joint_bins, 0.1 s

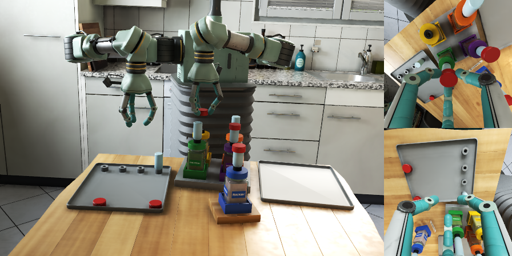R joints 93 60 -85 108 -127 121 52, 439 -338 209, 0 0 -100, -70 71 0, 43, tips 0 -29 147, 25 15 147, -25 15 146. L joints 93 -9 -77 73 -137 129 110, 447 -134 244, 0 1 -100, 27 96 1, 31, tips 0 25 146, 20 -11 146, -20 -11 146. Torso joints 334. Base. Camera 1587 -380 525, -94 18 -28, 18 98 4

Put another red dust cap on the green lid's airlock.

128 128 128 128 128 128 128 76 128 128 128 128 128 128 128 128 128 128 128 128 128 128 128 128 28 128 128 128 128 128 128 127 128 128 128 128 128 128
